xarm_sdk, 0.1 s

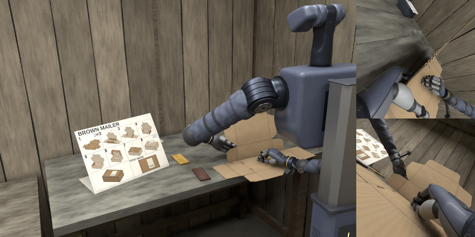R 454 -12 808, 70 43 -58, 48 32 82, 0, tips 14 52 120, 21 57 126, 4 54 126, -13 50 122, -28 49 110. L 494 111 891, -65 -72 -26, -74 51 45, 96, tips 15 12 123, 22 -107 124, 4 -106 126, -12 -105 122, -28 -104 102. Base. Camera -893 744 1522, 93 -22 -30, -24 -97 -4
right.set_servo_cartesian([453.8, -11.8, 808.0, 125.3, 0.9, 122.3])
right.set_gripper_position(0)
right.move_thumb(14.2, 52.4, 120.0)
right.move_index(21.2, 57.0, 126.5)
right.move_middle(3.6, 53.8, 126.4)
right.move_ring(-13.1, 50.0, 122.4)
right.move_little(-27.9, 48.8, 109.5)
left.set_servo_cartesian([493.6, 111.2, 891.0, 119.9, -59.0, -68.6])
left.set_gripper_position(850)
left.move_thumb(15.0, 12.1, 123.0)
left.move_index(21.9, -107.0, 123.8)
left.move_middle(4.3, -105.9, 125.7)
left.move_ring(-12.3, -104.7, 122.0)
left.move_little(-28.2, -104.3, 102.3)
base.move(0.0, 0.0, 0.0)

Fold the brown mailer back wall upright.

right.set_servo_cartesian([452.3, -11.0, 790.2, 127.3, 0.1, 122.6])
right.set_gripper_position(4)
right.move_thumb(15.2, 48.2, 121.9)
right.move_index(20.7, 48.1, 123.3)
right.move_middle(4.4, 46.9, 124.0)
right.move_ring(-12.5, 47.2, 121.5)
right.move_little(-27.8, 49.5, 109.5)
left.set_servo_cartesian([505.0, 112.1, 881.5, 112.3, -54.3, -56.2])
left.move_thumb(15.0, 6.1, 124.0)
left.move_index(20.9, -105.0, 124.8)
left.move_middle(4.3, -104.8, 125.2)
left.move_ring(-12.3, -100.7, 122.0)
left.move_little(-28.2, -100.3, 104.3)
